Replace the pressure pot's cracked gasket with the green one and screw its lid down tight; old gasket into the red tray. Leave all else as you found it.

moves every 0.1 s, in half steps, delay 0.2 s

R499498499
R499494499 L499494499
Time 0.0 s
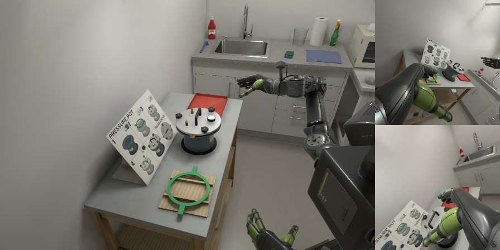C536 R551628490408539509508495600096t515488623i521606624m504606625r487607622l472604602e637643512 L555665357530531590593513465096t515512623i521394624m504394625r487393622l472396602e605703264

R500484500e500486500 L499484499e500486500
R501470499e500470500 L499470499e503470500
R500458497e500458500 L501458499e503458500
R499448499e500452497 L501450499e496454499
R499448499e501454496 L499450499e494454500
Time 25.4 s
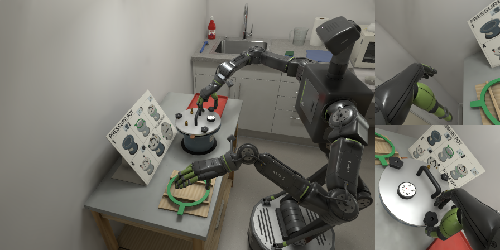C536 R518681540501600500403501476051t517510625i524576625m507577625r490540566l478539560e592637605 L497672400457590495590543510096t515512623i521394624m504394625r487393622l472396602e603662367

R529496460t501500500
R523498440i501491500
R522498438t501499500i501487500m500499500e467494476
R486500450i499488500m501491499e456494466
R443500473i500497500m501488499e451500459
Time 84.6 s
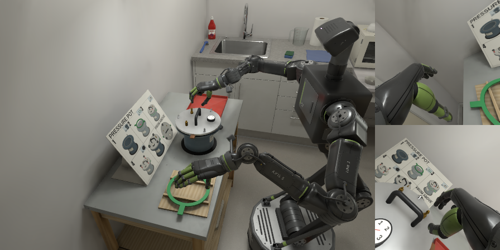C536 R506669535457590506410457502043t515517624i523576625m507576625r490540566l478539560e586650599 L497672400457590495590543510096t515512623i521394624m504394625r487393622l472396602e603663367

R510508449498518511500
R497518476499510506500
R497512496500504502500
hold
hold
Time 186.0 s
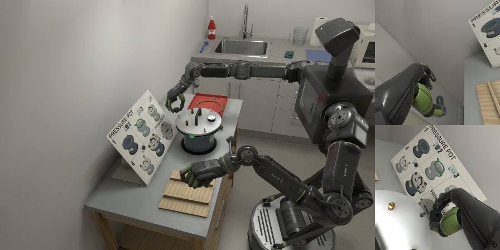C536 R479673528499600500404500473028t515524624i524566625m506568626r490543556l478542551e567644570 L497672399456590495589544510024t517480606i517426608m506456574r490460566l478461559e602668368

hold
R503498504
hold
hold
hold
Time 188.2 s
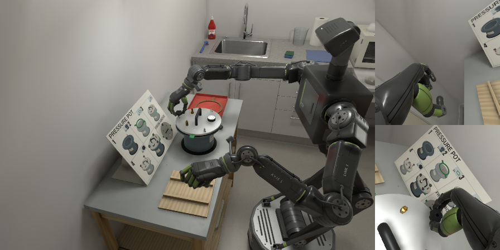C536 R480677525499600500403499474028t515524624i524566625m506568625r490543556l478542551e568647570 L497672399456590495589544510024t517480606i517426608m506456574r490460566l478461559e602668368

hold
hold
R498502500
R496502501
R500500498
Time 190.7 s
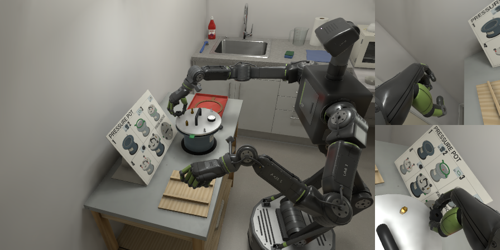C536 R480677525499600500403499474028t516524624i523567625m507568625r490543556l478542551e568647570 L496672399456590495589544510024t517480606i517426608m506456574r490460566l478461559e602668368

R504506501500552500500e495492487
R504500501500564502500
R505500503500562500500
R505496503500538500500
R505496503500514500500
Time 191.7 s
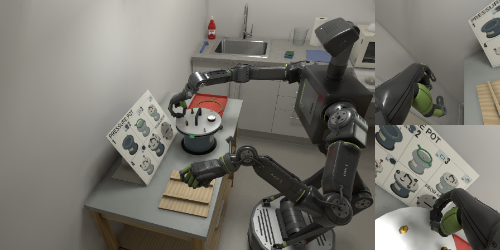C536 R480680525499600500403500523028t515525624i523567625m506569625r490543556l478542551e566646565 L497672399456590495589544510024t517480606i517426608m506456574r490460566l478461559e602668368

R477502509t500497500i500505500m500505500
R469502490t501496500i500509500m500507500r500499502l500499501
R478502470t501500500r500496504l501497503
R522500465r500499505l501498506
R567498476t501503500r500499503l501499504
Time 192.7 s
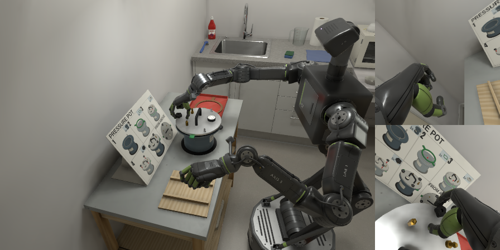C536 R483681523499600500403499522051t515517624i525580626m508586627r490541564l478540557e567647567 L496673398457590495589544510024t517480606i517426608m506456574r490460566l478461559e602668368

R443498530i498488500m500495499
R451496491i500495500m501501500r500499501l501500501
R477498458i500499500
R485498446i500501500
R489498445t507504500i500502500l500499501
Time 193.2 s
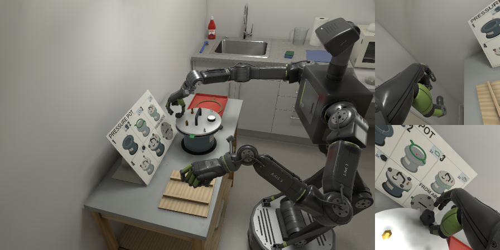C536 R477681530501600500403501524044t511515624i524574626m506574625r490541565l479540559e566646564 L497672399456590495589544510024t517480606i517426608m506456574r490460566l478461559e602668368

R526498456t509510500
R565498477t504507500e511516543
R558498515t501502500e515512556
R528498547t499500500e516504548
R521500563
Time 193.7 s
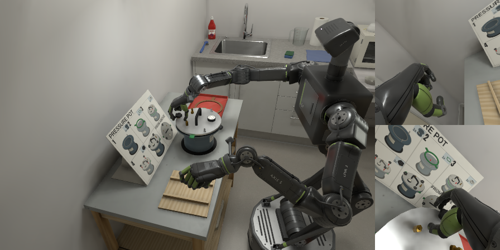C536 R482681518499600500403499523044t516518624i524576625m507578626r490540566l479539560e565647561 L496673398457590495589544510024t517480606i517426608m506456574r490460566l478461559e602668368

R520500561t499499500m497488498
R483500550i498492499m497487498
R442498528i498488499m499495499
R449498490m500501500
R477500458i500500501
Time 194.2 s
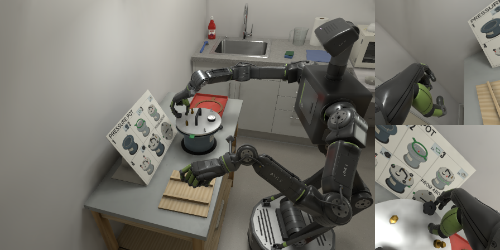C536 R481681532500600500403500524043t515518624i524577625m506574625r490540566l478539560e568647571 L497672400456590495589544510024t517480606i517426608m506456574r490460566l478461559e602668368

R487498445i500502501
R489498445t508505501m500501501
R524498456t509510501
R565498477t504506500e514512548
R558498515t500501500
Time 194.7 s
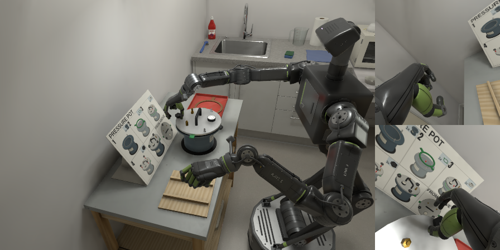C536 R477681519500600500403500523044t516517625i524576626m506576625r490540566l479539560e564646557 L496673398457590495589544510024t517480606i517426608m506456574r490460566l478461559e602668368

R527498546
R511500543t498499500
Rm497488498
Ri499496499m498487497
R509500504m499487497
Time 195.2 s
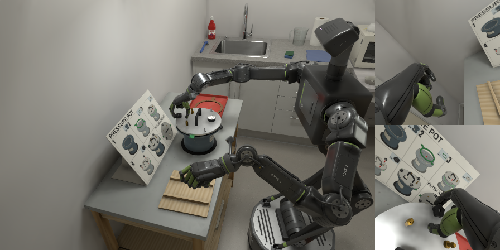C536 R483681524499600500403499523049t515518625i524580626m507585627r490540566l479539560e567647567 L496672399457590495589544510024t517480606i517426608m506456574r490460566l478461559e602668368

R509500506i499493499m499486497
R519500523i499492499m500485497
R524500540i499491499m500484497
R490500541i498487499m500486497
R444498527i498484499m500497500
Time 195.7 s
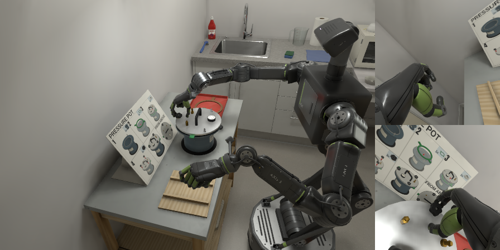C536 R484681527499600500403499524048t515518625i525585625m506576625r490540566l479539560e568647569 L496673399457590495589544510024t517480606i517426608m506456574r490460566l478461559e602668368

R446498497i499493500m500507502
R476500462i500503501m501509502
R485498448i501506501
R487498444t507503500
R522498455t510509500
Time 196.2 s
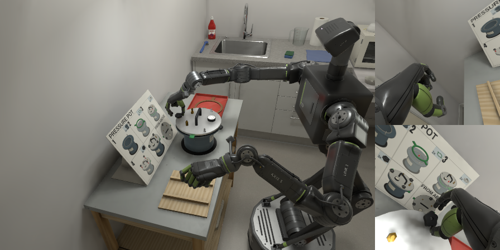C536 R476681527501600500403501524047t507512624i523572625m506574625r490540566l479539560e565646562 L497672399456590495589544510024t517480606i517426608m506456574r490460566l478461559e602668368

R564498475t506508499i500501500e511514543
R560498513t501502500e516510558
R529498545t498500500
R519500564
R521500563m497489499
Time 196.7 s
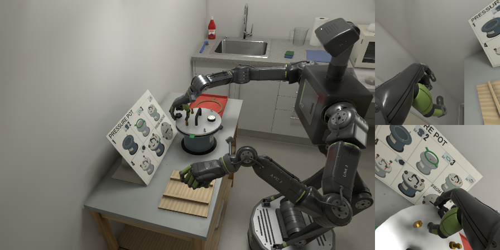C536 R483681520499600500403499522046t517518624i524576626m509584626r490540566l479539560e566647564 L496673398457590495589544510024t517480606i517426608m506456574r490460566l478461559e602668368

R488500551i498493499m497487498
R445498531i497488499
R448498494m499500500
R476500460i500499500m501502500
R485498448i500502500
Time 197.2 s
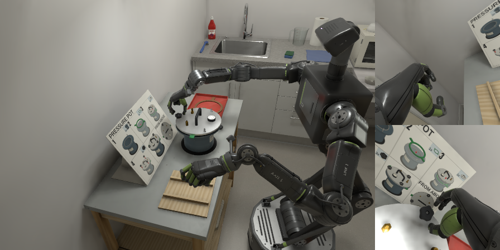C536 R477681531500600500403500524042t514517624i523575625m505574625r490540566l479539560e566646564 L497672399456590495589544510024t517480606i517426608m506456574r490460566l478461559e602668368

R487498445t508504500m501502500
R522498455t510510501e496496489
R564498473e511510543
R560498513t500502500
R531498545t499499500
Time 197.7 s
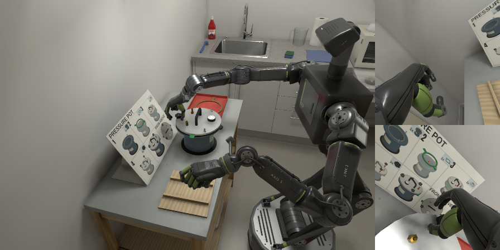C536 R479681519500600501403500523044t516518624i523576625m506577625r490540566l479539560e564645557 L496673398457590495589544510024t517480606i517426608m506456574r490460566l478461559e602668368

R521500563t498499500m498495500
R521500563t499499500m497488499
R488500553i499493500m498486498
R445500531i498488500m499494499
R448498494i500495500m500501500
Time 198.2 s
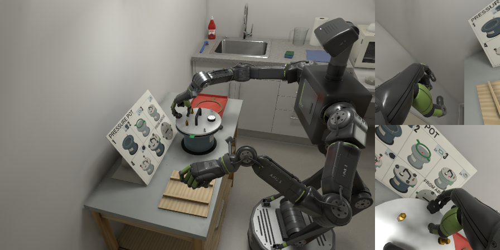C536 R483681531500600500403500523045t515518624i524580625m506575625r490540566l479539560e568648571 L496672399456590495589544510024t517480606i517426608m506456574r490460566l478461559e602668368

R476498460i500499500
R485498448i500501500
R487498444t507504500
R522496455t509510500i500501500
R564498471t505509500e510510541
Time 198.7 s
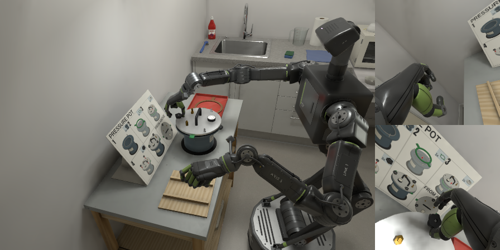C536 R475681524501600500403501523052t510509624i524575625m506576625r490540566l479539560e565645560 L497672399456590495589544510024t517480606i517426608m506456574r490460566l478461559e602668368

R559500490t501502500
R529498502t499499500
hold
Rm499495499
R505498507m499494499
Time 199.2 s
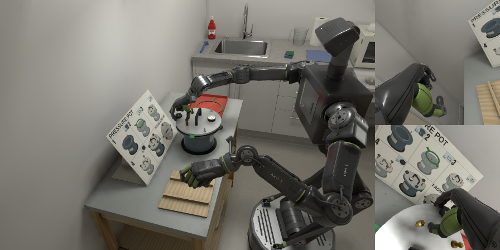C536 R484681518499600500403499523045t516518624i524576625m507581626r490540566l479539560e565647563 L497672399456590495589544510024t517480606i517426608m506456574r490460566l478461559e602668368

R505498527m499493499
R506498550m499492499
R515500566m497491499
R522500569m496487498
R491502555m497484497
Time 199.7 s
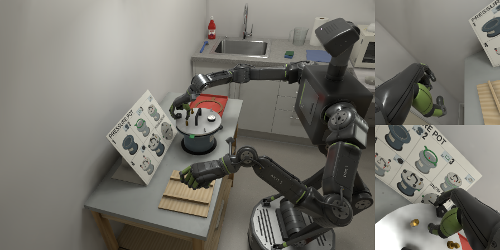C536 R483681522499600500402499522049t516517624i524577625m509586627r490540566l479539560e566647566 L496673398457590495589544510024t517480606i517426608m506456574r490460566l478461559e602668368

R447500531i498489499m499494498
R447496492i499496500m501503500
R473498458i500499500m501505501
R485498448i500501500m501505501
R487498445i500501500
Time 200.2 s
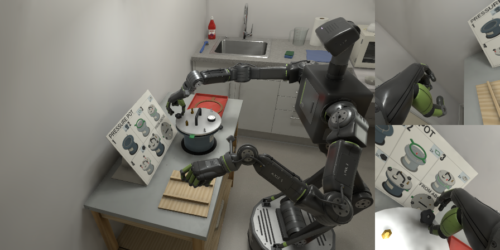C536 R477681530501600500403501524044t511515624i523575625m506573624r490540566l479539560e566646565 L497672399456590495589544510024t517480606i517426608m506456574r490460566l478461559e602668368

R522498455t509510500
R564498475t504508500e511514543
R560498513t500502500e516512558
R529498545e513502546
R521498563t498499500
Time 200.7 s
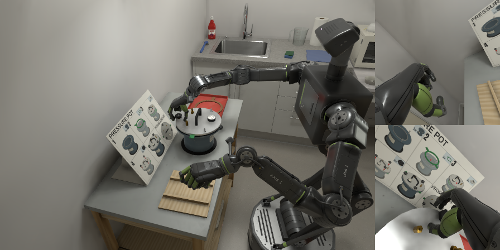C536 R482682518499600500403499523043t517519624i523576625m507578625r490540566l479539560e565647561 L496673398457590495589544510024t517480606i517426608m506456574r490460566l478461559e602668368

R523500563t499499500m497489499
R488500553i498494500m498486498
R446500537i497487500
R448496496m500499500
R476498460i500499500m500503501
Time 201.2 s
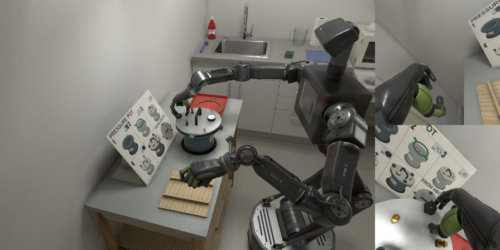C536 R481681531500600500403500523043t515518624i524578625m506574625r490540566l479539560e568647571 L497672399456590495589544510024t517480606i517426608m506456574r490460566l478461559e602668368

R485498448i500501500
R486498442t508502501
R523496442t517504502i500501500
R564496452t523510502
R556500505t508506500e515510554
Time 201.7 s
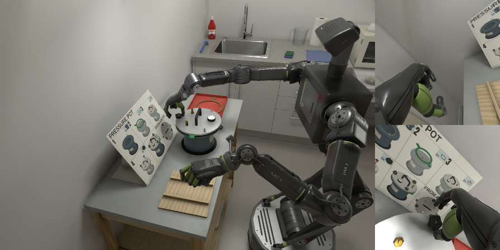C536 R476682523501600500403501523052t504509624i524576626m506576625r490540566l479539560e564645558 L497672400456590495589544510024t517480606i517426608m506456574r490460566l478461559e601668368

R529498543t499501500
R521498563t496499500
R523500567m497491498
R503502534t498499500m498486498
R475502499i496489499m499487497
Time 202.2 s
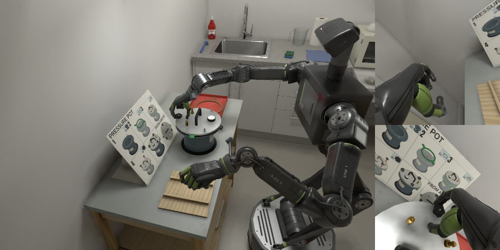C536 R484681524499600500402499522052t516518625i526583626m507587627r490540566l479539560e567647568 L496673398457590495589544510024t517480606i517426608m506456574r490460566l478461559e602668368

R473498479i497489499m500498500
R487498486m500502501
Ri500499500m501504501
Ri501502501
hold
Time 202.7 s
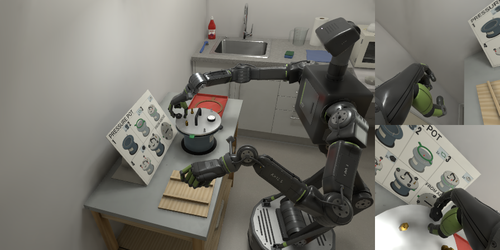C536 R480682525500600500403500523042t515517625i523574625m506575625r490540566l479539560e566647565 L497672399456590495589544510024t517480606i517426608m506456574r490460566l478461559e602668368

hold
Ri500501500
R502496502
hold
hold
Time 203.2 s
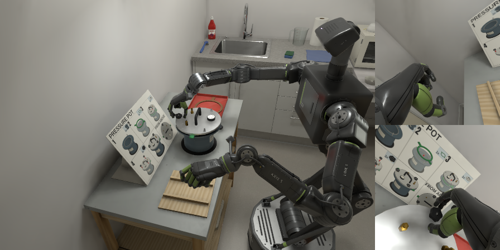C536 R480682525500600500403500524044t515517625i524576626m507576625r490540566l479539560e566647565 L497672399456590495589544510024t517480606i517426608m506456574r490460566l478461559e602668368

hold
R503468504t500496500i500504500m500504500
R502436502t500494500i500506500m500506500
R507414495500496500500
R517414482500492500500
R536444456500492500500e496472493
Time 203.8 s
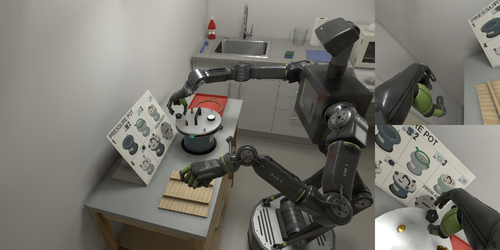C536 R480675525500600500403500524050t515514625i524580626m507580625r490540566l479539560e566643564 L497672399456590495589544510024t517480606i517426608m506456574r490460566l478461559e602668368

R555486430500492500500e498494492
R564508420500492500500
R565514420498492498500
R565514420498494498500
R565514418500494500500
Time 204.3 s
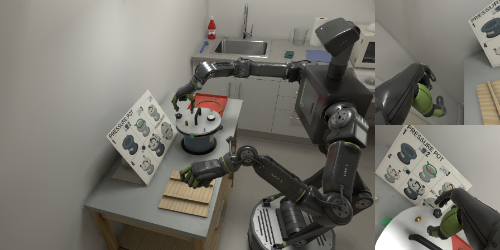C536 R491664511499600501401499516056t515512625i524582626m507582625r490540566l479539560e565639562 L497672399456590495589544510024t517480606i517426608m506456574r490460566l478461559e602668368

R565514418500492500500
R566514422500492498500e495508462
R564520424500492498500e493504456
R560532425500492500500
R551554437500492500500
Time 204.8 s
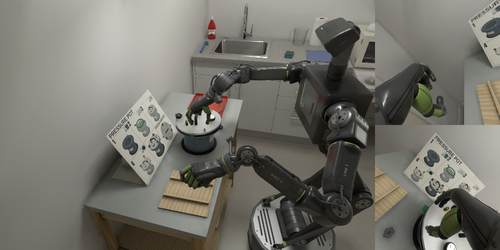C536 R508669488500600500400500510056t515512625i524582626m507582625r490540566l479539560e563643554 L497672399456590495589544510024t517480606i517426608m506456574r490460566l478461559e602668368

R540574453500490500500
R524590477500490500500
R511598492498492498500
R504602501498494498500e512552508
R503600504500494500500e514548507
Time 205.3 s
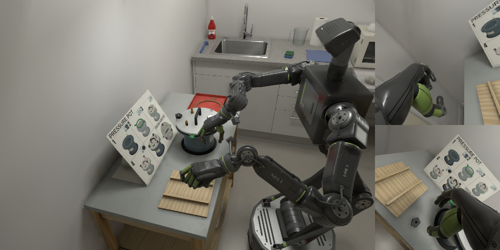C536 R520686473500600501400499501056t515512625i524582626m507582625r490540566l479539560e564652547 L497672399456590495589544510024t517480606i517426608m506456574r490460566l478461559e601668368

R504586501500494502500e513542504
R504568501e512536500
R502538502e508522498
R502512502e502504500
R502498502
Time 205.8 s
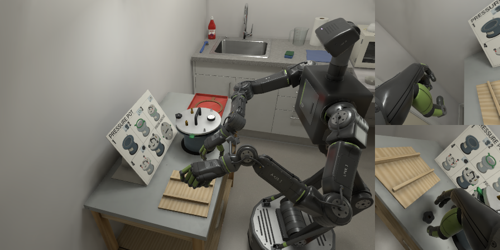C536 R520711473500600501400500496056t515512625i524582626m507582625r490540566l479539560e567664548 L497672399456590495589544510024t517480606i517426608m506456574r490460566l478461559e602668368

hold
hold
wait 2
R500496500
hold
hold
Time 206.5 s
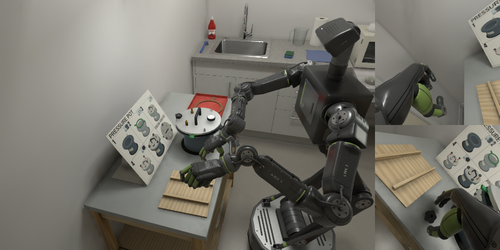C536 R520713473500600500400500496056t515512625i524582626m507582625r490540566l479539560e567665548 L497672399456590495589544510024t517480606i517426608m506456574r490460566l478461559e602668368

hold
R502518502t500513500i500489500m500488500
R502536502500502500500
R502534502t500513500i500488500m500488500
R502520502498502500500t500503499i500497499m500499499
R503508504t501507498i500496499m500497499r500500499l500501498
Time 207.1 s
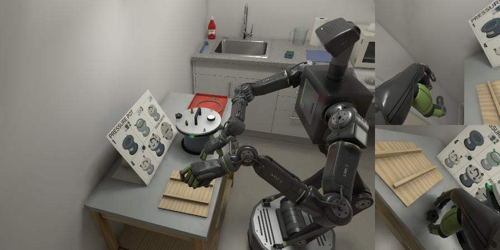C536 R519717473500600501400500497039t515520625i524575626m507574625r490540566l479539560e568667547 L497672399456590495589544510024t517480606i517426608m506456574r490460566l478461559e602668368

R503502504t501513497i499494499m499494498r500500497l501500497
Rt501515496i499493498m499492498
Rr500500497l501501497
Rt500510498i500495499r500500497l501501497
hold
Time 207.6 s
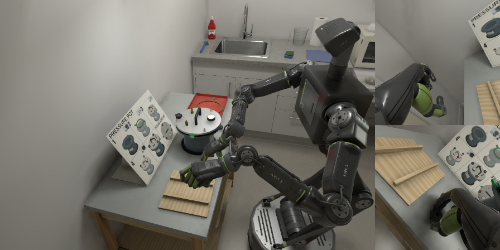C536 R520720473500600500400500498029t516526624i523569625m506571625r490540564l479539557e569669547 L497672399456590495589544510024t517480606i517426608m506456574r490460566l478461559e602668368

Rr500500497l500500498
Rm500494499r500500497l500500498
hold
Rr500501498l500501498
hold
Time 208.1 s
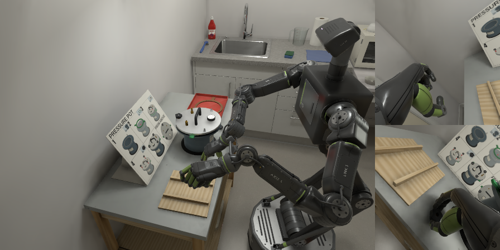C536 R520720473500600500400500498029t515525624i524568625m506570625r490540559l479540553e569669547 L497672399456590495589544510024t517480606i517426608m506456574r490460566l478461559e602668368

hold
R502500502r499501499l500501499
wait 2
R502474502500498500500t500513497i499494499m500493498r500501499
R502444502t500515496i499493498m500492497
R500414502500494500500t500510498i499495499m500494498r500501499e485456507
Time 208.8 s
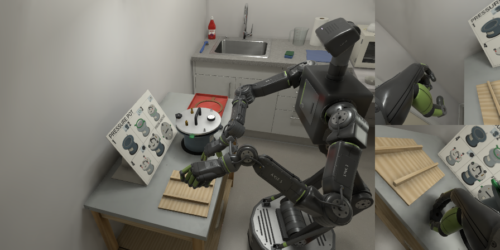C536 R520718473500600500400500497029t515525624i524568625m506570625r490542557l478542551e568668547 L497672399456590495589544510024t517480606i517426608m506456574r490460566l478461559e602668368

R501398504500490500500r500501499e484448509
R496394513500490500500t501511498m500494498e485444515
R493400528500490500500t501511498i499496499
R485406546500490500500
R479416559500490498500
